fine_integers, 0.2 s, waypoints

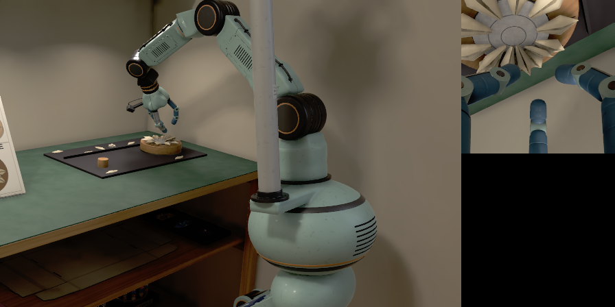R 563 -116 98, -1 -52 -86, 50 -74 44, 39, tips 0 -28 147, 23 14 147, -23 14 147. Base. Camera -804 1252 518, 60 -76 -25, -77 -63 9
56273,-11580,9809,25231,6718,-2024,3866,0,-2779,14661,2341,1370,14675,-2334,1372,14674,0,0,0

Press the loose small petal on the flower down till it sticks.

56929,-12515,9207,25504,5074,4,4360,0,-2953,14653,2594,1506,14677,-2588,1508,14676,48,-1,-1
